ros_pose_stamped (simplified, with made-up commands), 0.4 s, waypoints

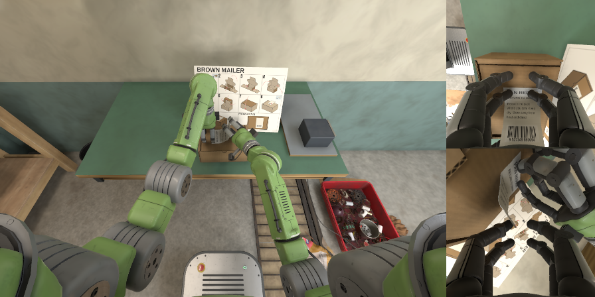R 607 -36 161, 89 39 -23, -9 65 75, 22, tips 19 -19 147, 18 18 146, -18 18 146, -18 -19 146. L 601 61 103, 4 -1 -100, 100 3 4, 25, tips 19 21 147, 18 -21 146, -18 -22 147, -18 21 147. Base. Head 0 54. Camera 105 -1 698, 58 0 -81, 0 -100 0
right_pose: {position: {x: 0.6068, y: -0.0356, z: 0.1613}, orientation: {x: 0.182, y: 0.763, z: 0.374, w: 0.495}}
right_gripper: {position: 0.0218}
right_thumb: {thumb_x: 0.0185, thumb_y: -0.0194, thumb_z: 0.1466}
right_index: {index_x: 0.0184, index_y: 0.0184, index_z: 0.1463}
right_middle: {middle_x: -0.0184, middle_y: 0.0185, middle_z: 0.1462}
right_ring: {ring_x: -0.0184, ring_y: -0.0191, ring_z: 0.1463}
left_pose: {position: {x: 0.6005, y: 0.0611, z: 0.1034}, orientation: {x: 0.695, y: 0.719, z: 0.011, w: 0.015}}
left_gripper: {position: 0.0252}
left_thumb: {thumb_x: 0.0186, thumb_y: 0.0207, thumb_z: 0.1466}
left_index: {index_x: 0.0184, index_y: -0.0205, index_z: 0.1462}
left_middle: {middle_x: -0.0184, middle_y: -0.0219, middle_z: 0.1468}
left_ring: {ring_x: -0.0184, ring_y: 0.0210, ring_z: 0.1466}
base: {forward: 0.0000, left: 0.0000, turn_left: 0.000}
head: {pan: -0.001, tilt: 0.948}

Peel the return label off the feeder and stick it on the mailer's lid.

right_pose: {position: {x: 0.6070, y: -0.0409, z: 0.1605}, orientation: {x: 0.182, y: 0.763, z: 0.374, w: 0.495}}
right_gripper: {position: 0.0215}
right_thumb: {thumb_x: 0.0185, thumb_y: -0.0187, thumb_z: 0.1466}
right_index: {index_x: 0.0184, index_y: 0.0185, index_z: 0.1462}
right_middle: {middle_x: -0.0184, middle_y: 0.0186, middle_z: 0.1461}
right_ring: {ring_x: -0.0184, ring_y: -0.0192, ring_z: 0.1463}
left_pose: {position: {x: 0.6002, y: 0.0619, z: 0.0998}, orientation: {x: 0.694, y: 0.719, z: 0.010, w: 0.012}}
left_gripper: {position: 0.0256}
left_thumb: {thumb_x: 0.0186, thumb_y: 0.0209, thumb_z: 0.1467}
left_index: {index_x: 0.0184, index_y: -0.0208, index_z: 0.1463}
left_middle: {middle_x: -0.0184, middle_y: -0.0230, middle_z: 0.1467}
left_ring: {ring_x: -0.0184, ring_y: 0.0255, ring_z: 0.1478}
